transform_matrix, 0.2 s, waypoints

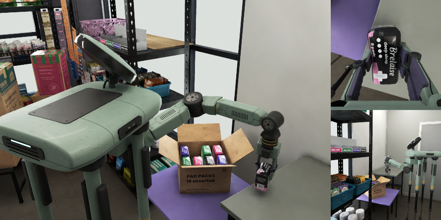R 446 -544 921, 5 0 -100, -10 -99 -1, 45. Base. Camera -600 -632 1641, 81 44 -40, 47 -88 -2
matrix: 0.994 -0.102 0.050 0.446 -0.102 -0.995 0.000 -0.544 0.049 -0.006 -0.999 0.921; gripper: 0.045
base: 0.000 0.000 0.000

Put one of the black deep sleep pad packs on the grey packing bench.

matrix: 0.998 0.028 0.057 0.429 0.028 -1.000 0.002 -0.568 0.057 -0.001 -0.998 0.916; gripper: 0.044
